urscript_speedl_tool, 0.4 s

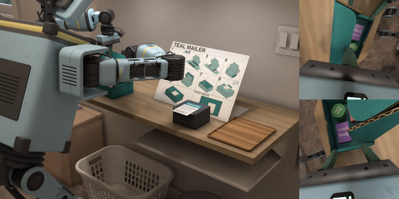R -148 663 1811, -35 85 39, 75 0 66, 76. L -213 560 1911, 1 100 -1, -73 1 -68, 0. Base. Camera 738, -1 38 92, 100 2 0

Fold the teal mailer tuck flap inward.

speedl(in_tool([0.000, 0.000, 0.000, 0.00, 0.00, 0.00]), a=5) # right
rq_move(77) # right
speedl(in_tool([0.000, 0.023, -0.059, 0.00, 0.00, 0.00]), a=5) # left
rq_move(255) # left
set_base([0.000, 0.000, 0.000])
